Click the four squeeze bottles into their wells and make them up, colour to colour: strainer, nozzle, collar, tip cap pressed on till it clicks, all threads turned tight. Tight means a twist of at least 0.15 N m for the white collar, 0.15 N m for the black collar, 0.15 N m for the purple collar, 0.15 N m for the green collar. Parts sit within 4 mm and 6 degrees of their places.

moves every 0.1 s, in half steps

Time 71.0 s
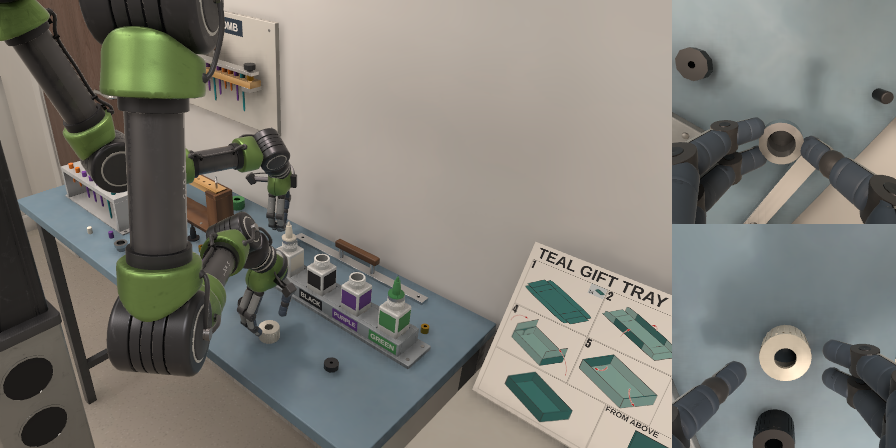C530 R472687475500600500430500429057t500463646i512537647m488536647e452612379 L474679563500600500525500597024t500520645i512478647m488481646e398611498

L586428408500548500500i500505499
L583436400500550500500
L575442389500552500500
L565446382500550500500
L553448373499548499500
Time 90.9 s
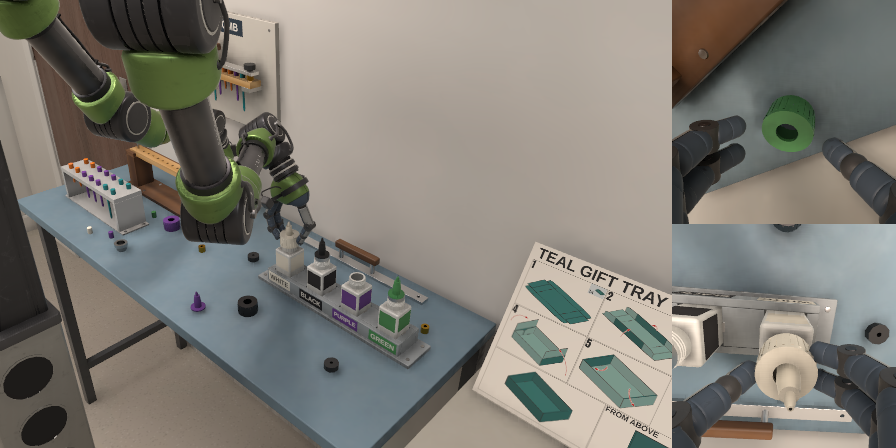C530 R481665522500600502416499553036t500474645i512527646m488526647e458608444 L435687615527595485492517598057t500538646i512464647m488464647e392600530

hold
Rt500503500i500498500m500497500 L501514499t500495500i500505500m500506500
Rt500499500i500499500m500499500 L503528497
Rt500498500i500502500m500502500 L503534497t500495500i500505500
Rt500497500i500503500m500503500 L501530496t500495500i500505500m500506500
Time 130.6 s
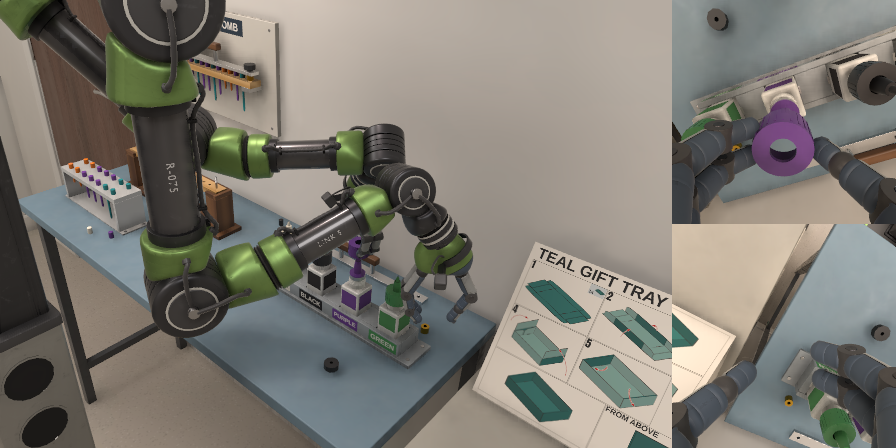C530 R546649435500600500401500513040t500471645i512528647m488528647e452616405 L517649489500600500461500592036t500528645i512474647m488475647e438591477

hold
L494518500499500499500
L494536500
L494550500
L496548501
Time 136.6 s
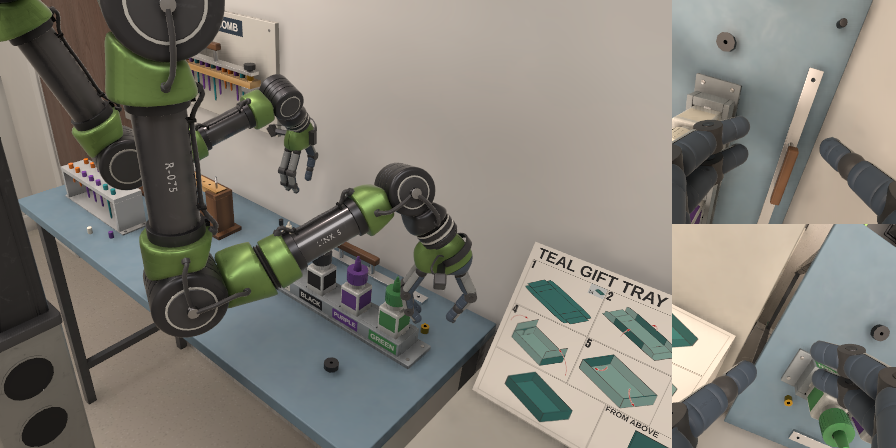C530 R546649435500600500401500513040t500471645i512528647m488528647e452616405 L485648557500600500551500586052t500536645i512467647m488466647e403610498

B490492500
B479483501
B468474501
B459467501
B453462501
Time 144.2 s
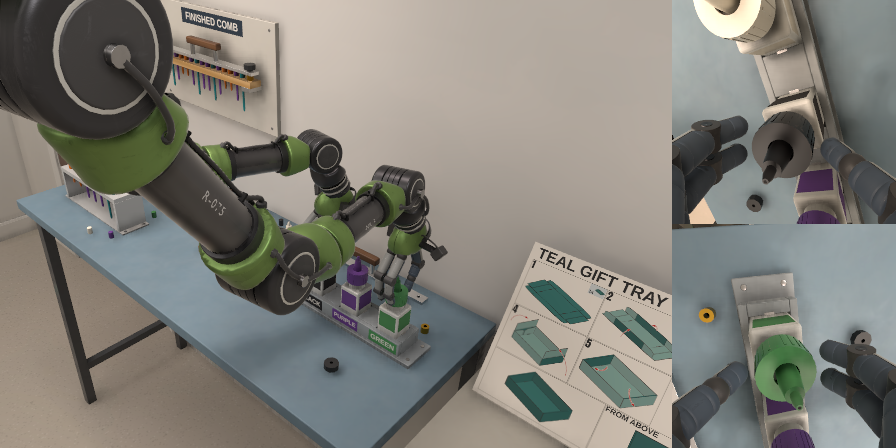C530 R536665472488598487433483428054t500464645i512534647m488535647e482599395 L499665506478597491589524539054t500536645i512465647m488465647e423592458

R499498501500502500500 L500500497500502500500
Rt500505500i500495500m500495500 Lt500495500i500505500m500506500
Rt500505500i500495500m500495500 Lt500495500i500505500m500506500
Rt500505500i500495500m500495500 Lt500495500i500505500m500506500
R499498499500502500500t500505500i500495500m500495500 L499498499500502500500t500495500i500506500m500506500
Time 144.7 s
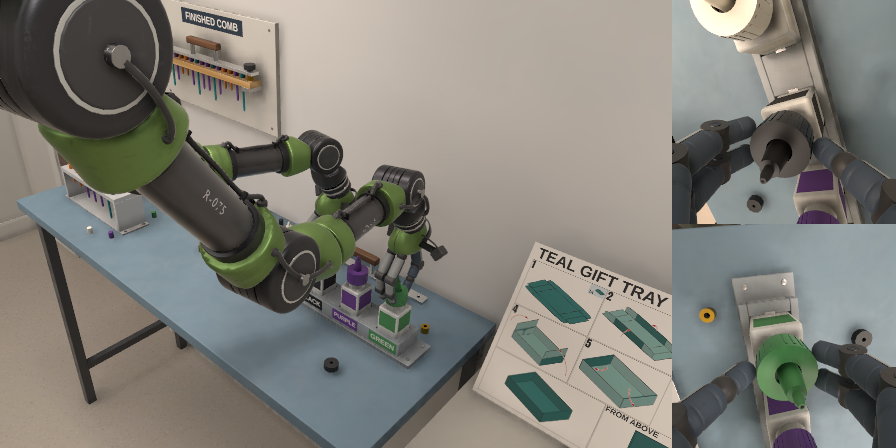C530 R536665472488598487432482428040t500471645i512528647m488528647e482599395 L499666505478597491589524539040t500529646i512472647m488472647e423591458

R499500499501514499500t500505500i500499500m500495500 L499500499500514500500t500495500i500502500m500501500
R501502499501532499500t500502499i500498499m500498499 L500502497500530500500t500497499i500503499m500503499
R501504499500560500500t500505499i500495499m500496499 L500504497500560500500t500495498i500505498m500505498
R503506497500586500500 L500506494500586500500m500506498
R503506494500614500500t500505499i500494499m500495499 L499504493500616500500t500495499i500506499m500507499
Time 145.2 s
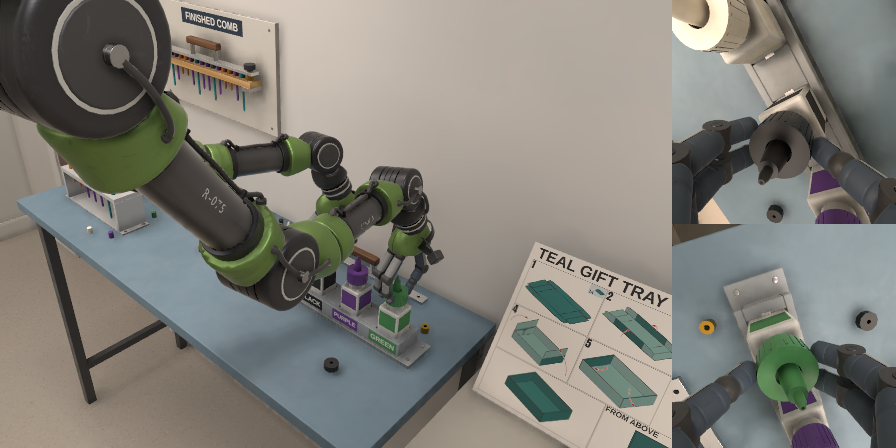C530 R536666472485598491416482448037t500473645i512528647m488527647e482598397 L499666505476597497596525515037t500528645i512473646m488473647e424590459

R503506494500634500500 L500504492499634499500m500506499
R501504493499646499500 L497504492499646499500
R500504492499652499500 L497504492499652499500
R497504492499654499500 L494502492499654499500
R497504492499654499500 L494502492499654501500
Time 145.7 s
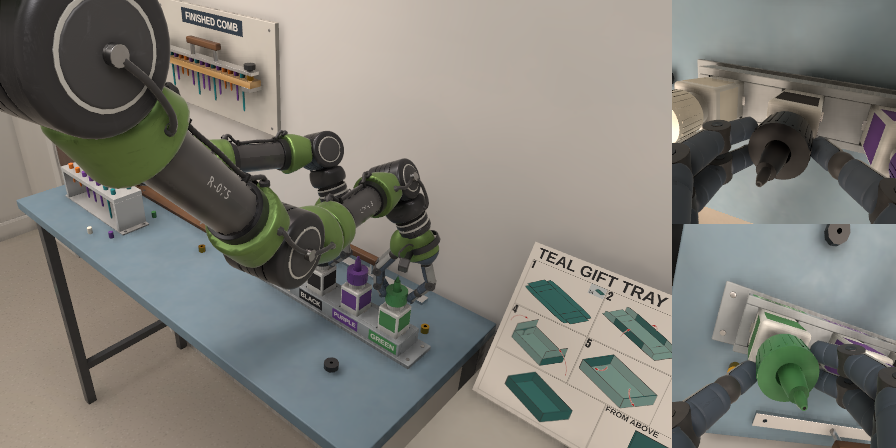C530 R537666472484598508409482538037t500473645i512527647m488527646e484594402 L499666505483597518567525430037t500527645i512473647m488473647e426588461

R496504493497654500500 L493502493499654501500
R493504493497654500500 L491502494499654501500
R493504493499654501500 L490504496499654501500
R491502494499654501500 L489504497499654501500
R492502497499654501500 L489504500499654501500
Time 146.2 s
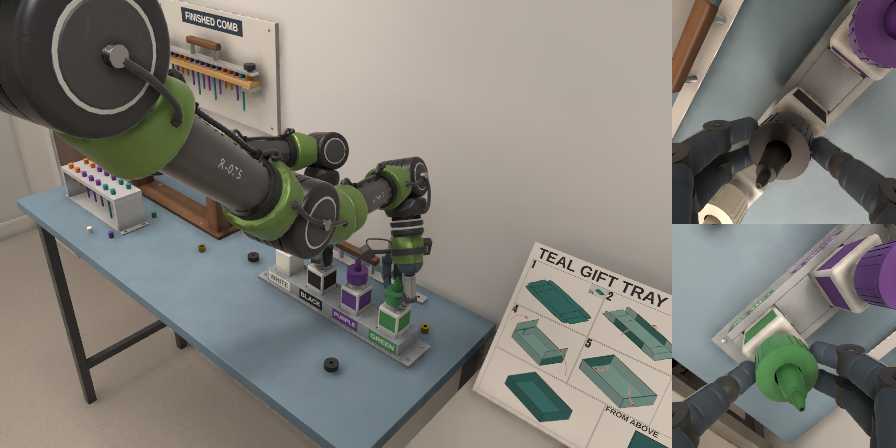C530 R536666471499598518487482597037t500473645i512527647m488526646e489586408 L499666504508597524473525407037t500527645i512473647m488474647e429584462

R490502499497654503500 L490502501500654503500
R492504500500654503500 L490504501500654503500
R492504500500654503500 L492502503501654504500
R492502500501654501500 L493504504501654504500
R492502503503654503500 L493504504503654503500
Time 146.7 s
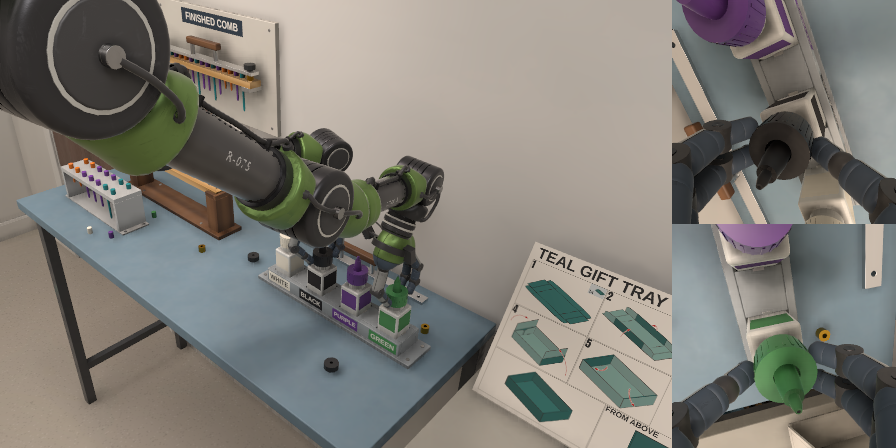C530 R536666471515598510578482560037t500472645i512526646m488526646e492584408 L498666505525597505406525476037t500527645i512473647m488474647e431583462

R493504504503654503500 L494504506501654501500
R494502506503656503500 L494504506501654501500
R496502507503656503500 L497504506501654501500
R497502506501656501500 L500504506503654500500
R499504507503654500500 L503504506503654500500
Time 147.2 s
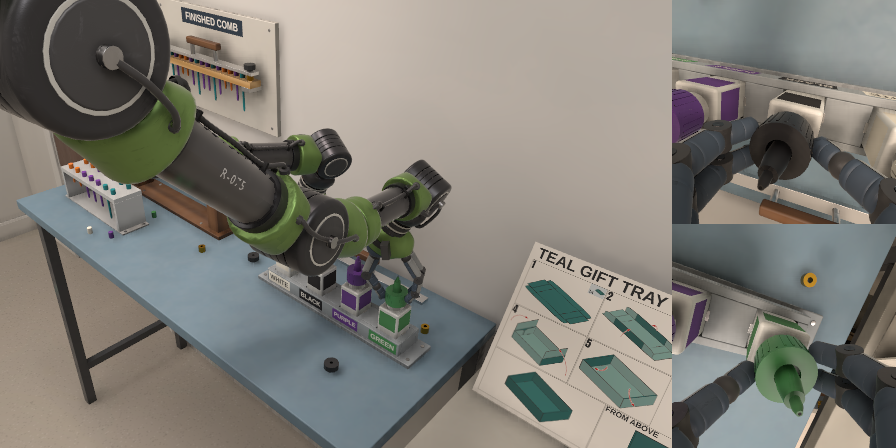C530 R535666472517598494594482472037t500472645i512526646m488526646e490591402 L498667505519597483425525561037t500528645i512473647m488474647e429585461

R501504507503654500500 L504504504504654499500
R501502507503654500500 L504504501504654499500
R503502506503654500500 L504502501503654497500
R501504501504654499500 L504502499501654499500
R503504500504648499500 L504504499501650499500
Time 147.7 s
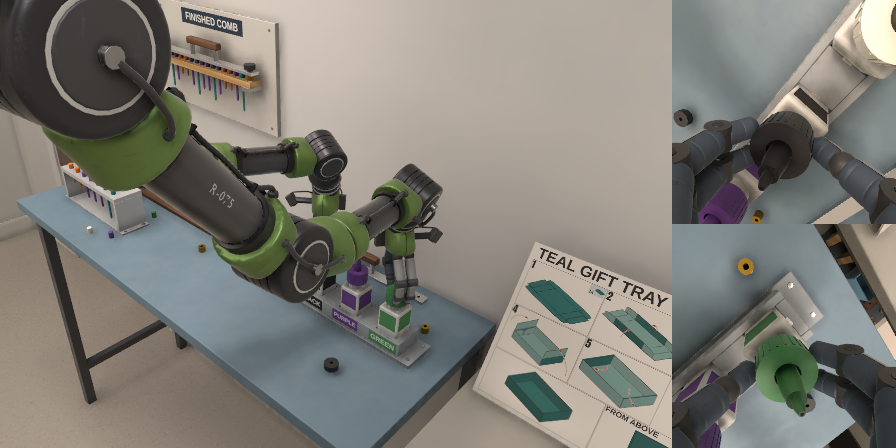C530 R536666473502598481513481403037t500473645i512527647m488526646e485597397 L499667506493597476526525593037t500528645i512473647m488474647e426589459

R501504499504620499500 L503504497503622497500
R501504499503588497500 L500502497503588497500
R500504497501550499500 L499502499503550497500
hold
hold
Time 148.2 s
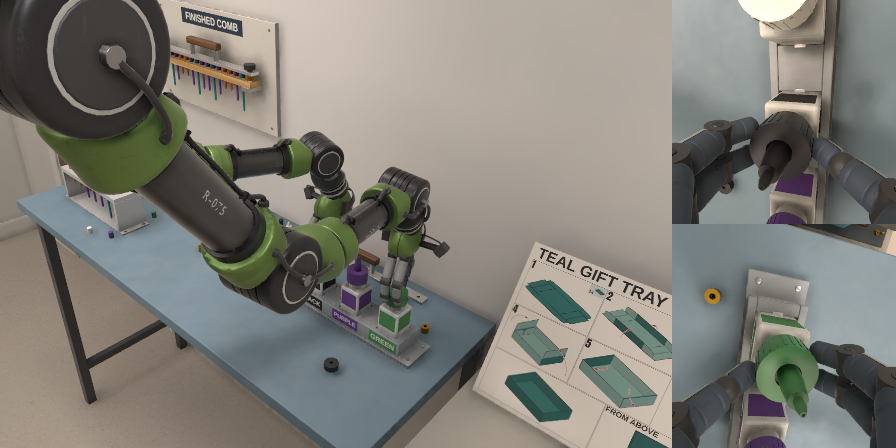C530 R536667472492599485456483412037t500473645i512527647m488526646e483599395 L499667506481597485574524563037t500528645i512473647m488474647e424591458

hold
R499502499
hold
Rt500503500i500498500m500498500 Lt500497500i500503500m500503500
Rt500501500i500499500m500499500 L499502499500498500500t500501500i500501500m500501500
Rt500498500i500501500m500502500 Lt500502500i500498500m500498500
Rt500497500i500503500m500503500 Lt500503500i500497500m500497500
Rt500496500i500504500m500504500 L496502499t500504500i500496500m500496500
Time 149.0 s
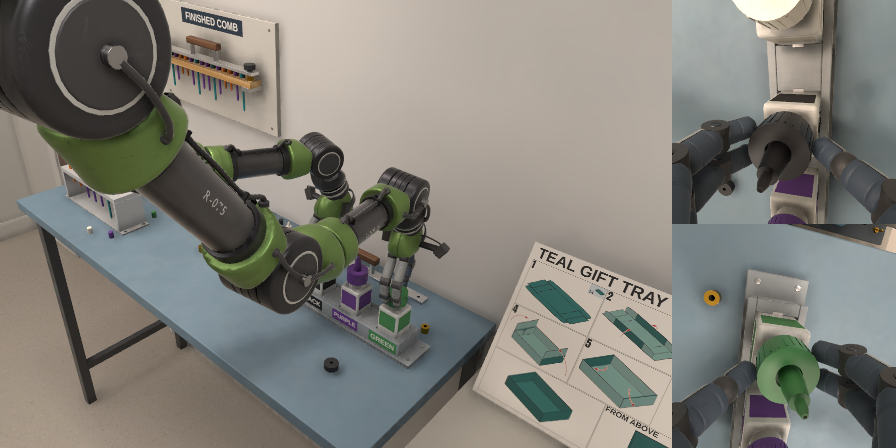C530 R536667472492599485456483412041t500471645i512529647m488529647e483599395 L499667506481597485574524563042t500530645i512471647m488472647e424591458

Rt500495500i500505500m500505500 Lt500504500i500495500m500495500
R496498499500474500500i500503500 L496498499500474500500
R494498497500428500500m500502500 L493496499500428500500i500498500
R492498497500384500500 L493496499500384500500t500501500
R494498497500356500500 L492496500500358500500
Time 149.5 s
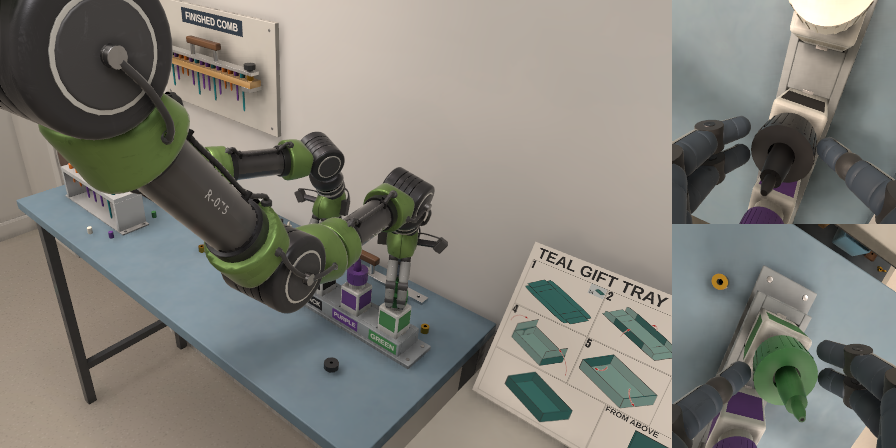C530 R536667472498598482492482402049t500467645i512532647m488533647e483599395 L499667505488597478545525586049t500533645i512467647m488467647e424591458

R494496500503346500500 L493498501500348500500
R496496499503344500500 L493498501501344499500
R494496500504342501500 L493498499503342500500
R494496497501342501500 L493496499501342501500
R494496494501342501500 L493496496501342501500
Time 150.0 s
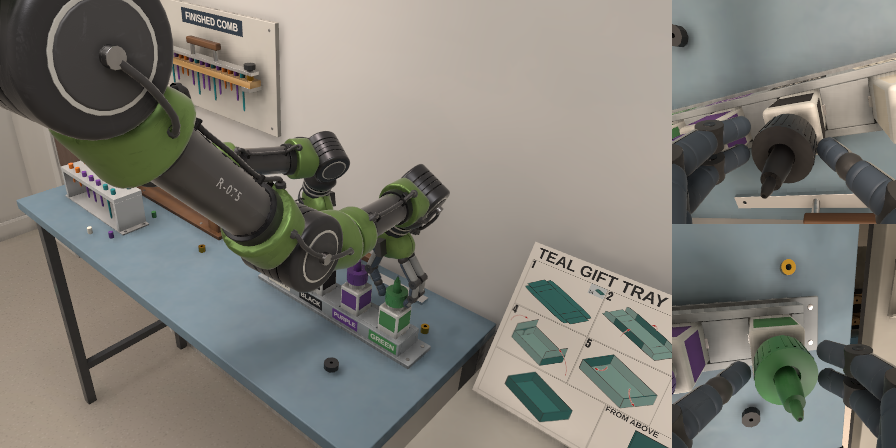C530 R536667472515598490582482445049t500466645i512532647m488533647e489594399 L498667505513597479447525581049t500534645i512467647m488467647e427588459

R496496493501344501500 L493496496500342500500
R496496493500344503500 L494496494500342500500
R497496494499344501500 L494496494500344500500
R497496494499342501500 L496496493500344503500
R497496494499342501500 L496496493500344503500
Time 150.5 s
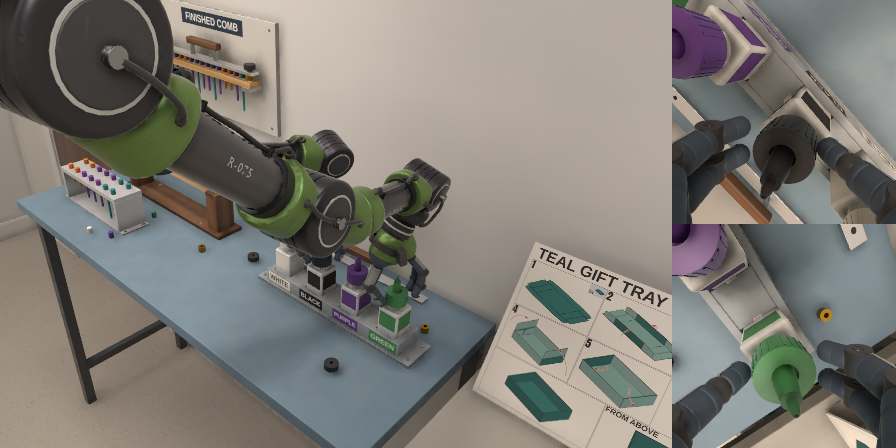C530 R536667471517598507592482536049t500466645i512532647m488533647e493585406 L499667505525597499403525503049t500534645i512467647m488467647e430584461

R497496494499342501500 L496496493499342501500
R499494496499344501500 L496496493499342501500
R499496496500344500500 L497494494499342499500
R499494496499344499500 L499496496499344499500
R500496494499342499500 L499496496499344499500
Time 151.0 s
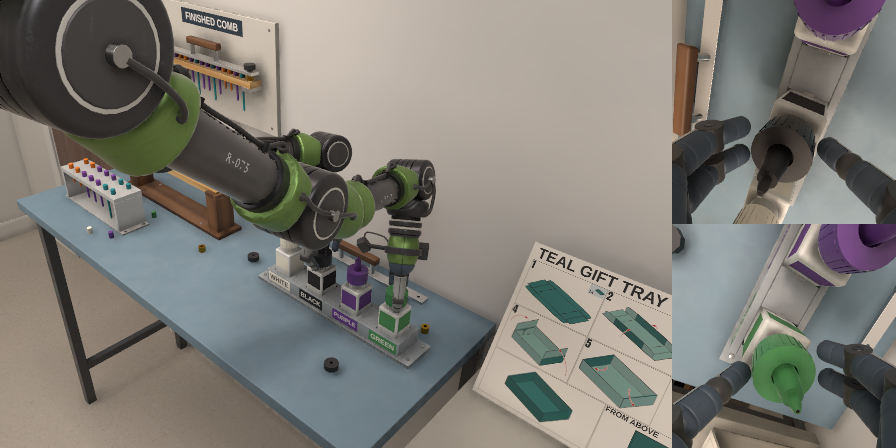C530 R536667472502598518513482597049t500466645i512532647m488533647e490585409 L499667505513597522451525417049t500534645i512467647m488467647e430584463

R501496496499342499500 L501496496497344500500
R501496499499342499500 L501496496497342500500
R500496500499342499500 L501496499497342500500
R500498500499344499500 L500498500499342499500
R500496500500344497500 L500498500499342499500
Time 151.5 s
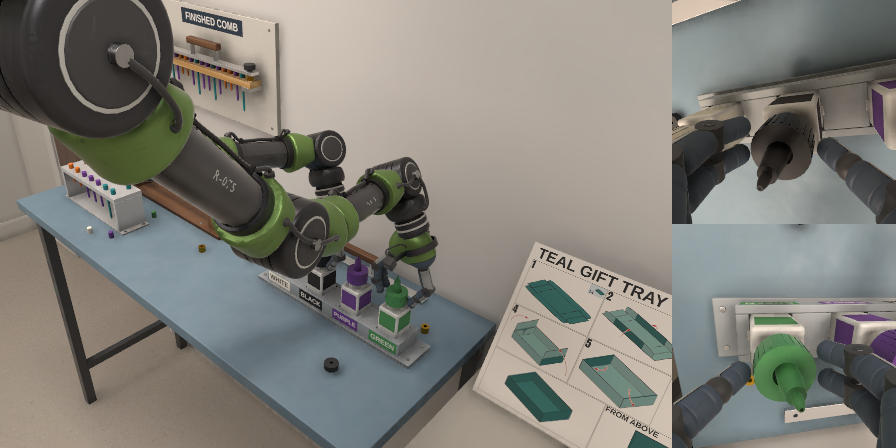C530 R536666472485598511421482558049t500466645i512532647m488533647e485592404 L499666505487597521550525417049t500534645i512467647m488467647e427587462

R500496500500344497500 L501498501499342499500
R499496501500342497500 L500496503499344499500
R499498501500356497500 L500496503501356499500
R500498500501378499500 L500496500501380499500
R500498500501414499500 L500498500501414499500
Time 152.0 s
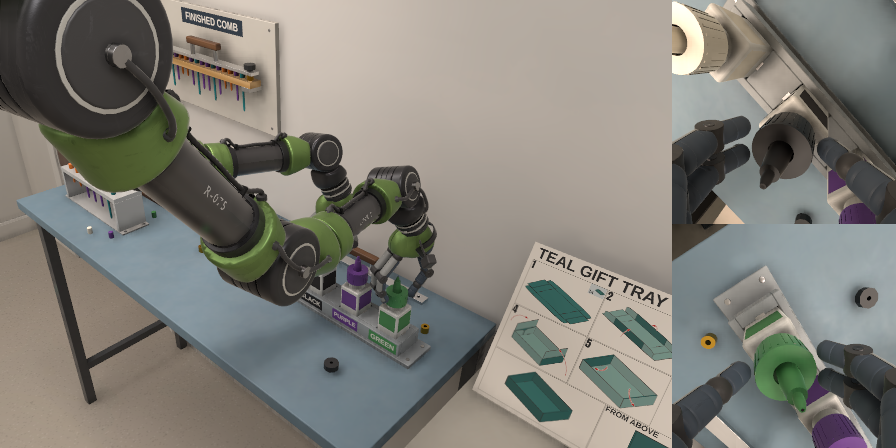C530 R536666472484598492411482457049t500466645i512532647m488533647e482598397 L499666505475597499597525505049t500534645i512467647m488467647e424590459

R499498499501450499500 L499498499500450497500
R499498499
L497498497
hold
hold
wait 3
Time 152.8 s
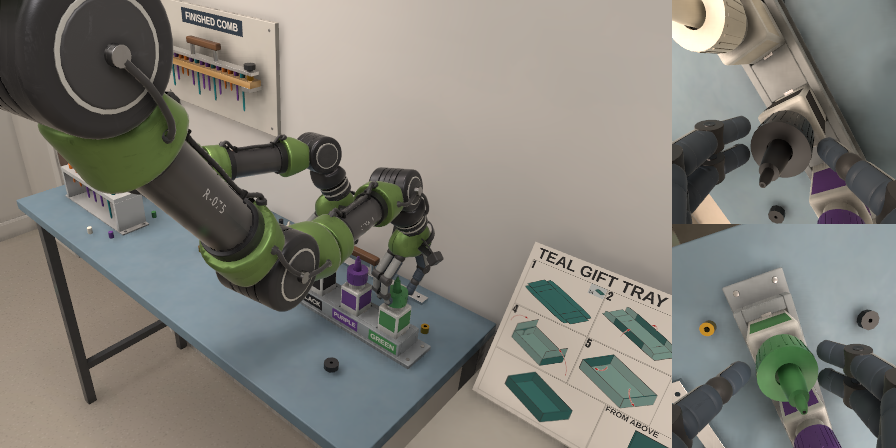C530 R536666472486599490419483444049t500466645i512532647m488533647e482599396 L499666505477597495595524519049t500534645i512467647m488467647e423591459

R499498496
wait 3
R497498500t500504500i500495500m500496500 Lt500496500i500505500m500505500
R497498503500502500500t500505500m500495500 L499498499500502500500t500495500
Ri500495500m500495500 Li500506500m500506500
Rt500505500i500494500m500495500 Lt500495500i500506500m500506500
Rt500505500i500499500m500495500 Lt500495500i500506500m500506500
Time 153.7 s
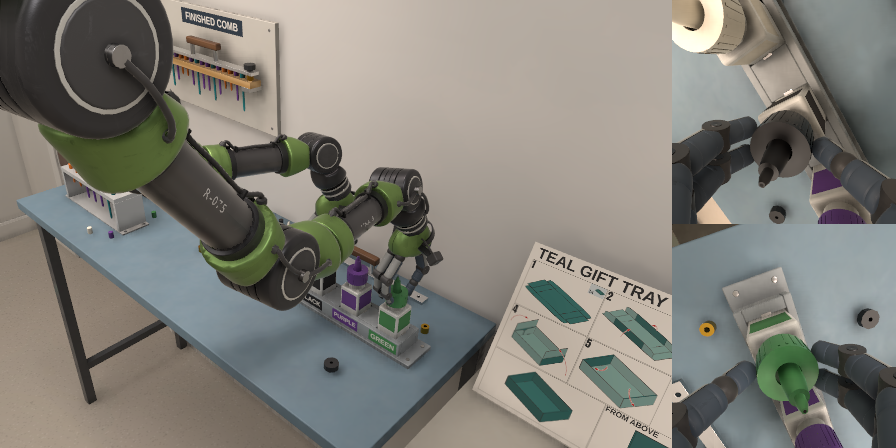C530 R536666472486598490418483445039t500472645i512528647m488528647e482599396 L499666505477597495595524518039t500529645i512472647m488473647e423591459

R499498499500502500500t500505500m500495500 L499498499500502500500t500499500i500502499m500502499
R499500499500514500500t500502499i500497499m500498499 L499500499500514500500t500496499i500504499m500503499
R500502497500530500500t500505498i500494498m500496498 L500502497500530500500t500495498i500505498m500504498
R500504497500558500500i500493498 L500504497500560500500t500494499m500506499
R501504496500586500500i500494499m500495499 L500506494500586500500t500495499i500506499
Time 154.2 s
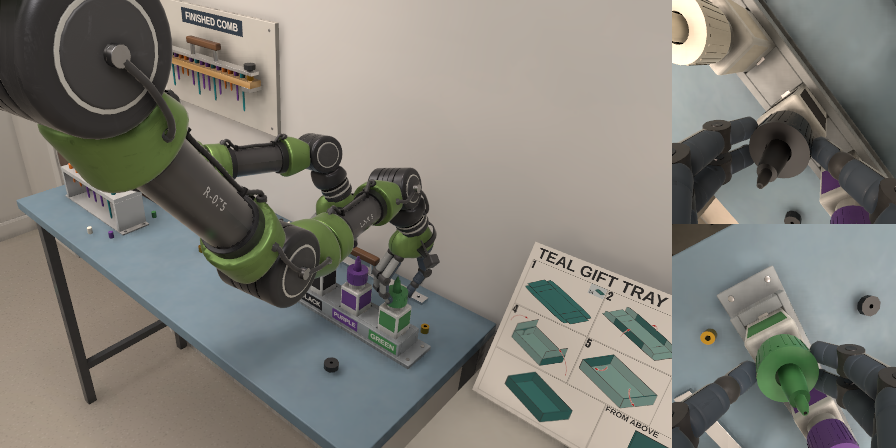C530 R536666472484598493410482461037t500473645i512527646m488527646e482598397 L500667505476597500597524500038t500527645i512473647m488473647e424590459

R501504496500614500500 L499504493500614500500i500506499m500506499
R501504493500634500500 L497504492500634500500
R501504493499646499500 L496504493500646500500
R499502493499652499500 L494504492499652499500
R497502492497654500500 L493504493497654500500
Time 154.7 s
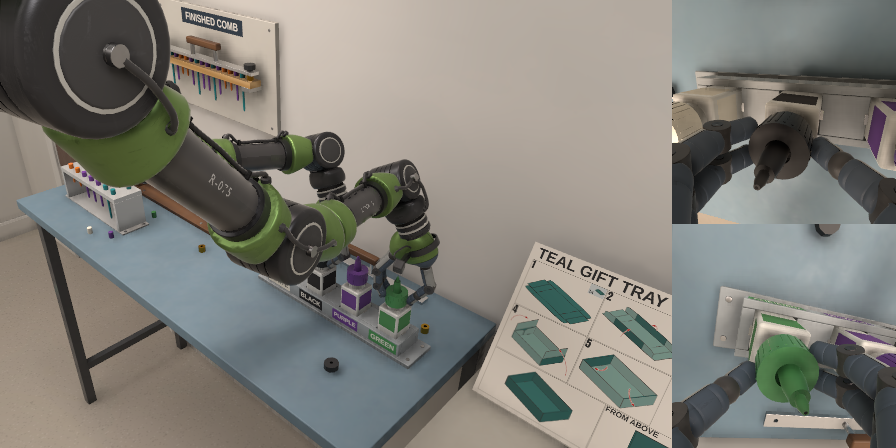C530 R537667472484598510414482548037t500473645i512527647m488526646e484594402 L499667504485597520559525423037t500527645i512473647m488473647e426588461

R496502493497654500500 L491504494497654500500
R496502493497654500500 L491502494499654501500
R494502494497652500500 L490504496499654501500
R493502496499652501500 L490502499499654501500
R492502497499652501500 L490502499499654501500
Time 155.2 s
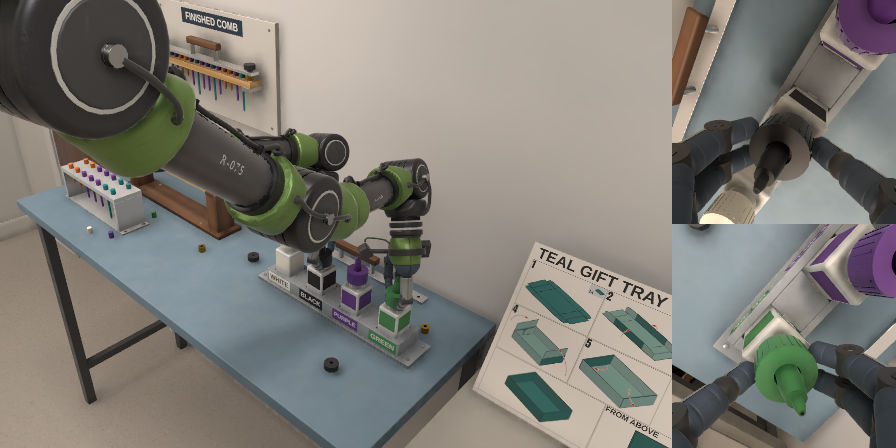C530 R536667471500598518498482598037t500472645i512526646m488526646e489586409 L499667504510597523464525410037t500528645i512473647m488473647e429583463

R492502497500654503500 L492502500500654503500
R490502499500654503500 L490502501500654503500
R492502500500654503500 L492502503500654503500
R493502501500654503500 L493502504500654503500
R492502503500654503500 L494504506501654501500
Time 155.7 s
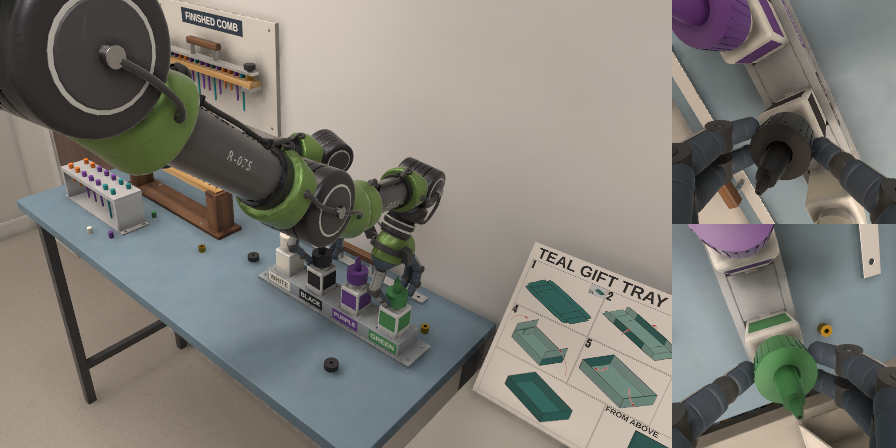C530 R536667471516598509584482551037t500472645i512526646m488525646e493583409 L498667505524597503404525486037t500528645i512474647m488474647e431582463

R493502504503654503500 L496504504501654501500
R494502506503654503500 L497504506503654500500
R496502504503654503500 L499502504503654500500
R497502506503654503500 L500504506503654500500
R499502507503654500500 L501504504503654500500
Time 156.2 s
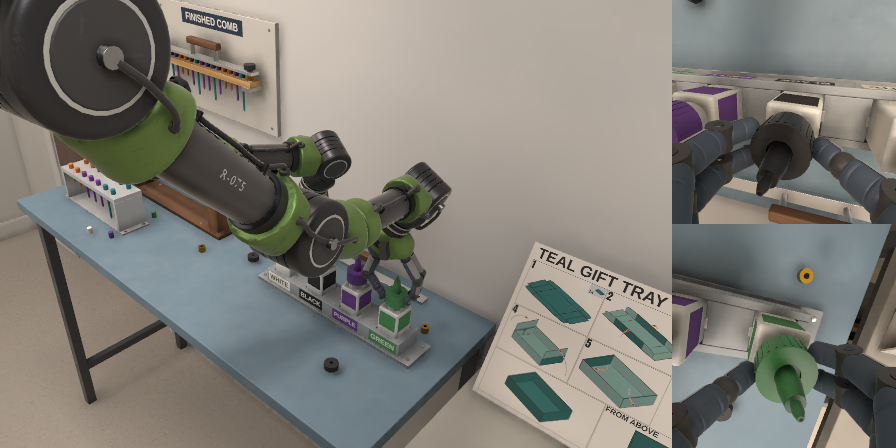C530 R535667472515598491587482454037t500472645i512526647m488526646e491590402 L498667506515597480439525575037t500528645i512474647m488474647e429585460

R501502507503654500500 L504504504503656500500
R501502507503654500500 L503502503503654500500
R503502506504654499500 L504502501501654499500
R503502503504648499500 L504504499501648499500
R504502501504620499500 L504504499501622499500
